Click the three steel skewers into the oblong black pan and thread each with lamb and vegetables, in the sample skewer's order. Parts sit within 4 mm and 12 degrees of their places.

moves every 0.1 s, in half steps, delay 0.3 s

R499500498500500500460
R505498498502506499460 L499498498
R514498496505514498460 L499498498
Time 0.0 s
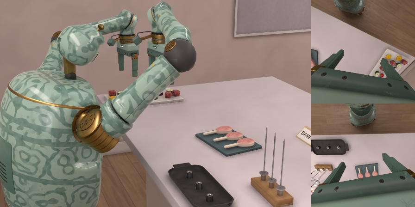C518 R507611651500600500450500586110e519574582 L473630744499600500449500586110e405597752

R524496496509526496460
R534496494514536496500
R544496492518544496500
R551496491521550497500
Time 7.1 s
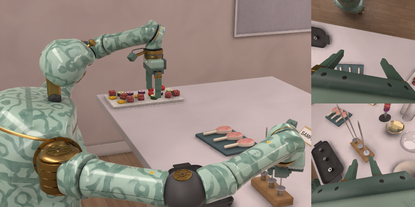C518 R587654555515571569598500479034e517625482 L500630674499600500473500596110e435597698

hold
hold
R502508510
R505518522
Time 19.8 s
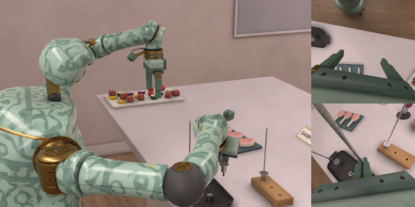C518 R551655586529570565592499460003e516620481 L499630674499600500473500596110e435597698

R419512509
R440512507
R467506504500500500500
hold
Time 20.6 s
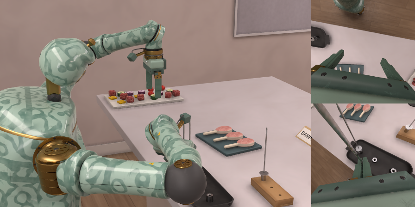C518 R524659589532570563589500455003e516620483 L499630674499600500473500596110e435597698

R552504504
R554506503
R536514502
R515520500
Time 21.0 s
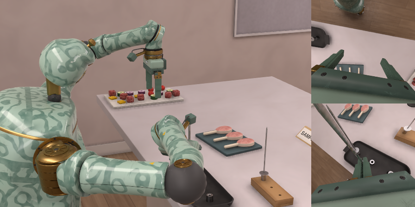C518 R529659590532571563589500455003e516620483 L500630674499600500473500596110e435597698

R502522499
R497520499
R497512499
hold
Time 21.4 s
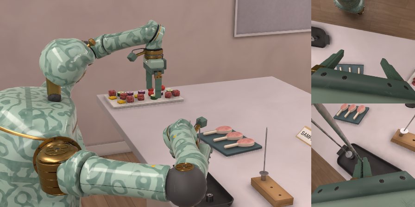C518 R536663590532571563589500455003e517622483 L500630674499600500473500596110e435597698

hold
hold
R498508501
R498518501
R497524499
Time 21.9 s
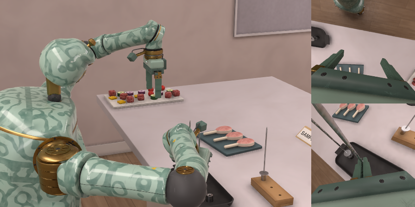C518 R535665590532570563589500455003e517624483 L500630674499600500473500596110e435597698

R497524499
R497526499
hold
hold
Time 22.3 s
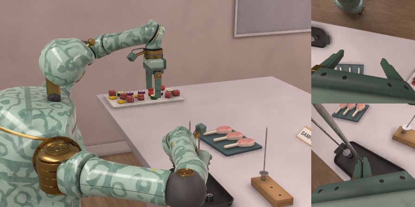C518 R535667590533569564589499455003e517625483 L499630673499600500473500596110e435597698

hold
hold
R500530500
R500532500
hold
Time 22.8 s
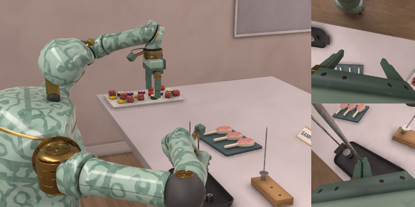C518 R535667590534569565589499455003e517626482 L499630673499600500473500596110e436597698

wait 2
R497522499
R497514499
R497504499
R496498500
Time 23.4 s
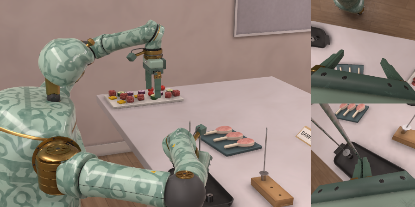C518 R536667590533569565589500455003e517626482 L499630674499600500473500596110e436597698

R496496500
hold
hold
R497498499500500500500
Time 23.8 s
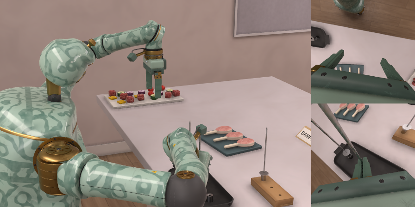C518 R536667590533569564589500455003e517626483 L500630674499600500473500596110e435597698

hold
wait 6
R497498499500500500531
hold
hold
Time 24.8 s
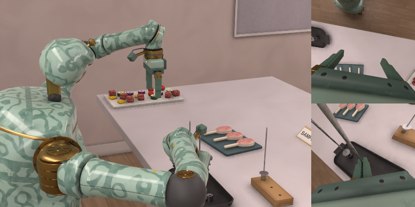C518 R536667590533569564589500455003e517626483 L500630674499600500473500596110e435597698

R502500499
R498498496
R489486479496500502500
R482470460
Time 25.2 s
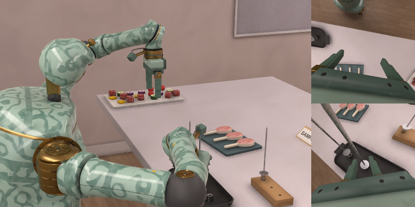C518 R535667590533569564589500455034e517626483 L499630674499600500473500596110e435597698

R492456442498496501500
R517456440500492500500
R560472463500488500500
R594490491500486500500
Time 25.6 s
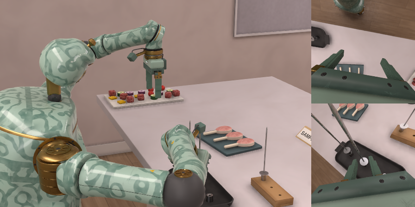C518 R534664586532571563589500455034e515624479 L499630674499600500473500596110e435597698

R610500507500486500500
R611500508500486500500
R610498507500486500500
R608500507502486499500
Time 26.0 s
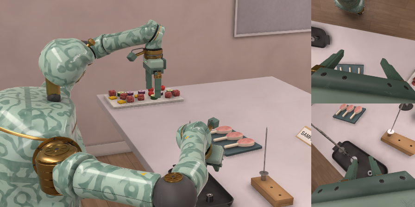C518 R545658578527571565592500462034e511622472 L499630673499600500473500596110e435597698

R609506514501486497500
R599512522499488498500
R568520531499492498500
R537524534
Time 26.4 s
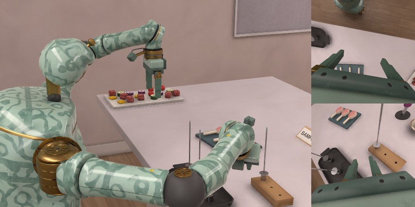C518 R568659580519571568596501472034e517624483 L499630674499600500473500596110e435597698

R514518522
hold
hold
R500498500500500500500
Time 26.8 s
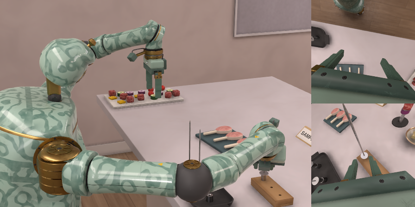C518 R583662586515570569598500478034e521627498 L500630674499600500473500596110e435597698

hold
hold
R502508514
R506516528
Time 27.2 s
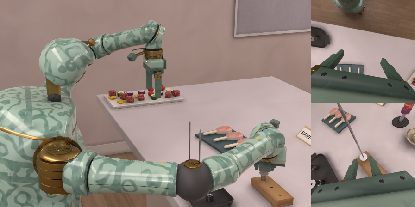C518 R584663586516571569598500478034e522628500 L499630674499600500473500596110e435597698

R507520536
R506516534
R503510521
hold
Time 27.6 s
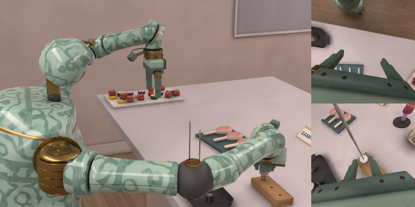C518 R585665590515571569598500478034e522628503 L499630673499600500473500596110e435597698

R500500500
hold
hold
R497498499500500500466
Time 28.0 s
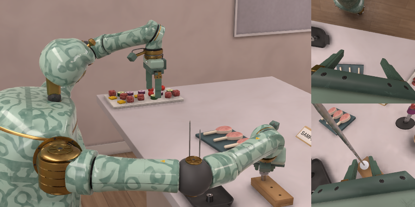C518 R586668594516571569598500478034e523630508 L499630674499600500473500596110e435597698

hold
R499498498
hold
R500496500
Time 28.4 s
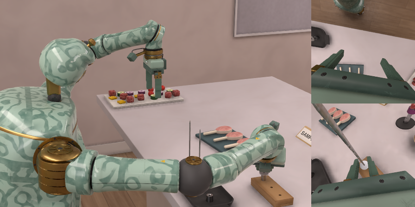C518 R586668594516571569598500478010e523630508 L499630674499600500473500596110e435597698

R500478500
R496456500
R482440493500502500500
R464438483500506500500
R441458469500510500500
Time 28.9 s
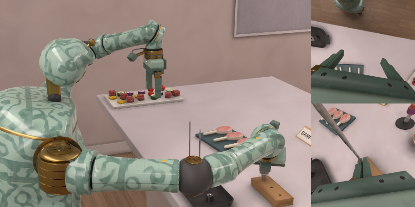C518 R586666594515571569598500478003e523629509 L500630674499600500473500596110e435597698

R420484461500512500500e481478406
R407498458500514500500
R405502458501514502500
R405502458501514502500
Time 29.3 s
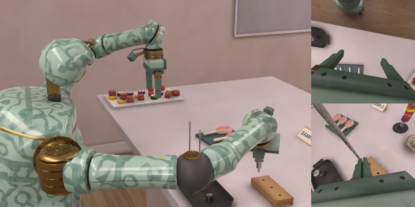C518 R579655591519571568596500474003e521623499 L499630674499600500473500596110e435597698

R405504458499514503500
R405506458498512501500
R407508458500510500500
R407512458501508502500
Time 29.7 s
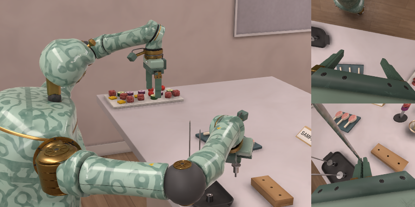C518 R560655582526570566593500463003e515620480 L499630674499600500473500596110e435597698

R411512460499506503500
R427512468e472500462
R449510479e479498472
R473508488500500500500
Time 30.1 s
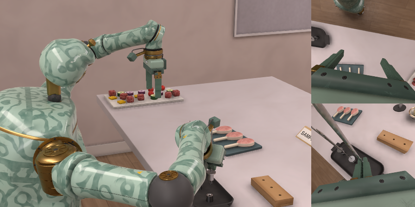C518 R540657573532570564590500456003e508620467 L499630674499600500473500596110e436597698

R489504496
R497500499
hold
R503498501
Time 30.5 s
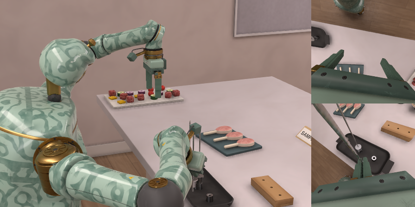C518 R529659568532570563589500455003e503620461 L499630674499600500473500596110e435597698

R519500505
R539502509
R552504514
R557506515
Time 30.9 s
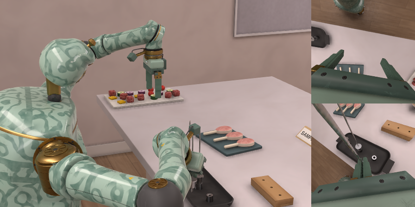C518 R529659568532571563589500455003e503620461 L499630674499600500473500596110e436597698

R542512510
R521520504
R507524501
R500522500
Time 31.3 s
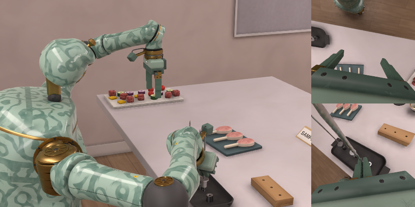C518 R539660571532571563589500455003e506621465 L499630674499600500473500596110e435597698

R498512501
hold
hold
R497498499
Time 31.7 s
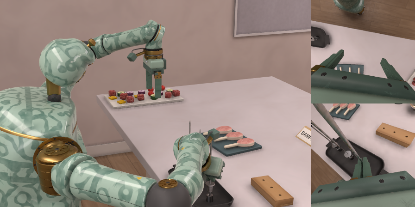C518 R542665572532571563589500455003e507623466 L499630674499600500473500596110e435597698

hold
R499506498
R500516500
R500520500
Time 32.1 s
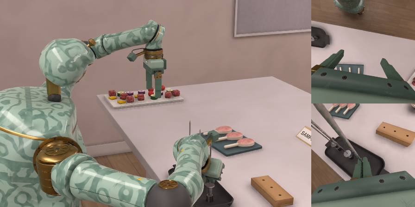C518 R542665572532571563589500455003e507623466 L499630674499600500473500596110e435597698

R498518501
R498526501
R500534500e503506503
R500536500
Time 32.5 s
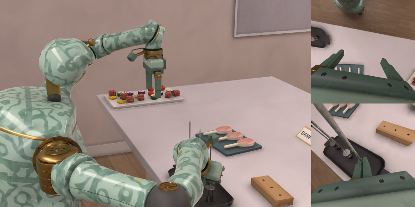C518 R542667572533570564589500455003e507625466 L499630673499600500473500596110e435597698

hold
hold
R498524501
R498516501
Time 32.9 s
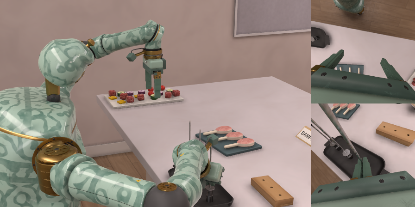C518 R542667572533568565589500455003e507625466 L499630674499600500473500596110e436597698

R498506501
R498498501
R498496501
hold
hold
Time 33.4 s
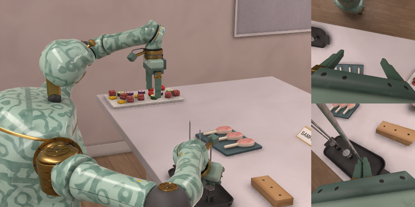C518 R542668571533569564589500454003e507625466 L499630674499600500473500596110e436597698

hold
R498498501500500500500
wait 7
R498498501500500500531
hold
hold
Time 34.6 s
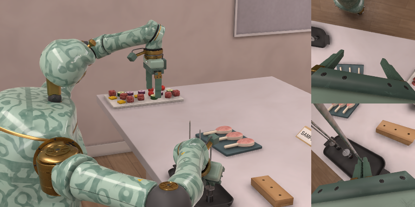C518 R542668571532570564589500454003e507624466 L500630674499600500473500596110e436597698

hold
R499496498
R499476498498500501500
R497450497
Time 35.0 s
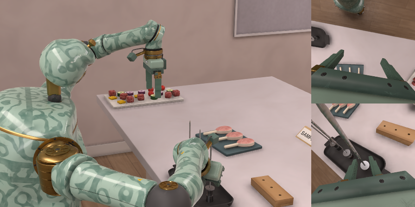C518 R542667572532570564589500454034e507624466 L499630674499600500473500596110e435597698

R497424497
R496406495
R496398495
R496396495
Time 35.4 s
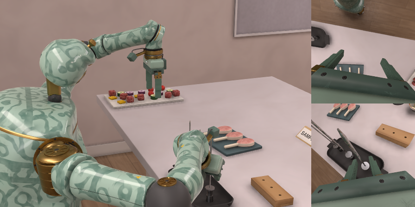C518 R542660571532571563589500454034e507622466 L499630674499600500473500596110e436597698

R498396495e494450507
R496396495
R497396499
R502404505
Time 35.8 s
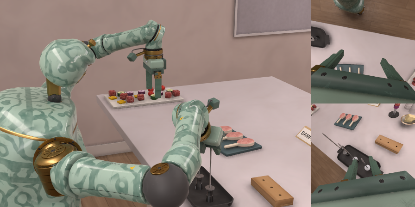C518 R541639570532571563589500454034e506614466 L499630674499600500473500596110e436597698

R504422509
R504446509
R502470505
hold
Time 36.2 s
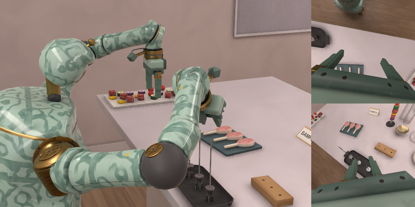C518 R541618571532571563589501454034e505604469 L499630674499600500473500596110e435597698

hold
hold
hold
R497498499
R497488499499500498500e501494502 L497488499e494482496
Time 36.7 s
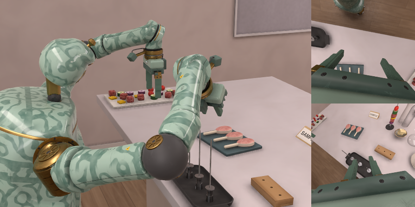C518 R542613572532571563589501454034e506600472 L499630674499600500473500596110e435597698

R496470500e500488504 L496470500e490460491
R493454499e499476507 L495454498501500497500e486444489
R495446498e497470508 L495446498e487438486
R499446498e497466508 L497444499e492440486
R502452499e496466506 L500450500e494446487
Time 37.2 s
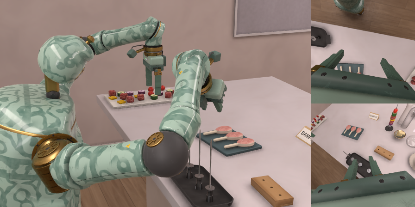C518 R541608572532571563589500454034e506599472 L499626674499600500473500596110e434593697

R501458502e495466504 L500458500e495450489
R498460501e495468504 L500460500e496452491
R500456500e495466504 L500458500e498452490
R500460500e495468504 L500460500e498454490
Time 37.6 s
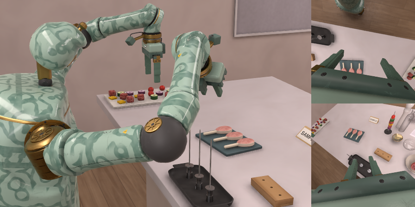C518 R541597571532571563589500455034e505592474 L499615673500600500473500596110e432580694

R502464499e495472504 L502464499e499456492
R503474501e496474502 L502474499498500501500e499460494
Re499486503 L500488500
R500500500
